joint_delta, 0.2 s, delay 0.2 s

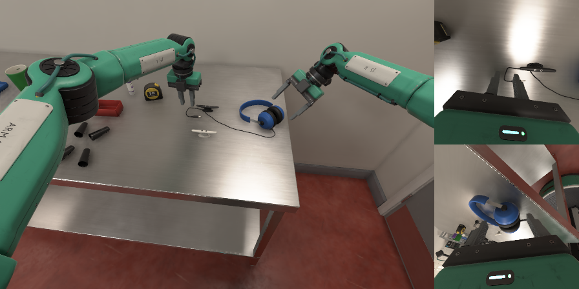R joints 86 35 -94 56 -54 76 -119, 749 -230 922, -7 58 -81, -75 -57 -34, 88. L joints 91 8 -107 39 -76 79 -162, 802 124 898, 0 -1 -100, -21 -98 1, 29. Torso joints 610. Camera 136 0 1399, 67 1 -75, 1 -100 0

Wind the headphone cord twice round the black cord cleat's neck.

R546555512577498532548500 L564575507663500526583542
